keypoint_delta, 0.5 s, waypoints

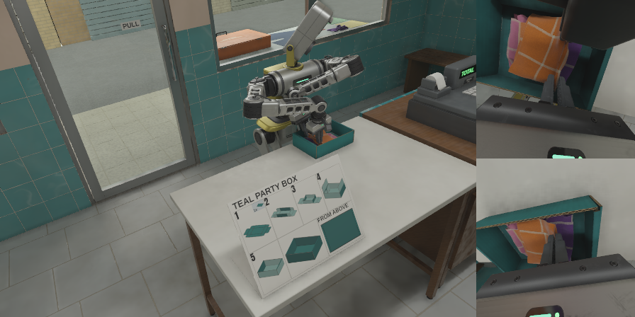R 300 834 1415, 9 98 20, -85 18 -50, 2. L 259 833 1489, 29 95 -15, -85 18 -50, 9. Base. Camera 1732, -6 54 84, 99 10 0

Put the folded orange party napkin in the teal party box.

R499506499507499505490502495 L499506499503500502495502497 B500500500
